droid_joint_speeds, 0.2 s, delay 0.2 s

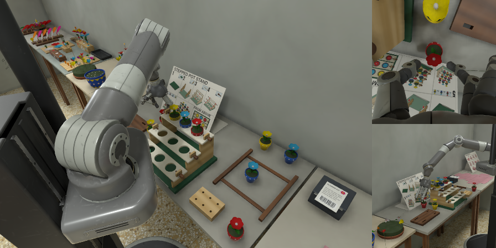R joints -59 71 30 67 -61 54 -44, 269 687 131, 11 10 -99, -66 76 0, 63, tips 0 -45 176, 30 125 157, 0 42 178, -30 124 157. Torso joints 927. Base. Camera 185 -384 856, 15 76 -63, 97 -25 -6

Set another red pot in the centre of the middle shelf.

[-0.05, 0.24, -0.07, -0.15, -0.02, -0.14, 0.06, 0.55, 0.000, 0.000, 0.000, 0.000, 0.000, 0.000, 0.000, 0.000, 0.000, 0.000, 0.000, 0.000, 0.001, 0.000, 0.000, 0.00]
